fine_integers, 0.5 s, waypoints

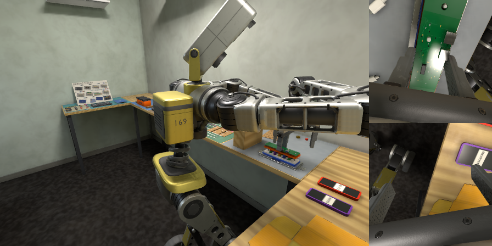R 327 -228 191, 0 -1 -100, 65 -76 0, 110. L 463 -87 73, 0 1 -100, -97 -22 0, 43. Base. Camera -287 -638 498, 37 87 -33, 92 -40 -4
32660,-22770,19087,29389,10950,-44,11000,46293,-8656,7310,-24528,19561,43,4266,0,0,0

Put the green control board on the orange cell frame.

32659,-22768,19087,29388,10952,-44,11000,46286,-8638,6806,-24531,19562,49,5266,16,-14,-1
